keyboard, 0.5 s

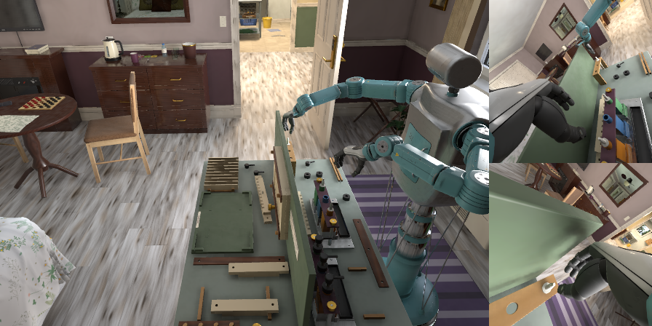R 228 846 1663, 0 100 1, -50 0 87, 26, tips 15 26 125, 21 67 126, 4 67 126. L 379 711 1063, -13 98 16, 63 21 -75, 49, tips 15 -15 124, 21 -79 125, 4 -79 125. Base. Camera 1050, -1 54 84, 100 2 0

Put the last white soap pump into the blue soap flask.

R> a4 f58 s3 k1 L> x1
